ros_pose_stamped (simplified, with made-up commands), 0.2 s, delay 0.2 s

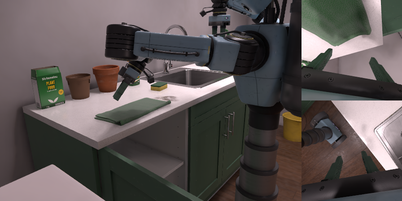R 322 -234 1187, 0 1 -100, 89 -46 -1, 50. L 459 326 1010, 24 59 -77, -77 59 22, 99. Camera -272 924 1277, 65 -70 -30, -74 -67 -3
right_pose: {position: {x: 0.3219, y: -0.2341, z: 1.1866}, orientation: {x: -0.853, y: -0.522, z: -0.002, w: 0.004}}
right_gripper: {position: 0.0505}
left_pose: {position: {x: 0.4594, y: 0.3260, z: 1.0105}, orientation: {x: -0.385, y: 0.859, z: 0.234, w: 0.242}}
left_gripper: {position: 0.0987}

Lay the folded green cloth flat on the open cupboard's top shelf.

right_pose: {position: {x: 0.3219, y: -0.2341, z: 1.1869}, orientation: {x: -0.853, y: -0.521, z: -0.003, w: 0.004}}
left_pose: {position: {x: 0.4656, y: 0.3221, z: 1.0124}, orientation: {x: -0.517, y: 0.797, z: 0.219, w: 0.224}}
left_gripper: {position: 0.1033}
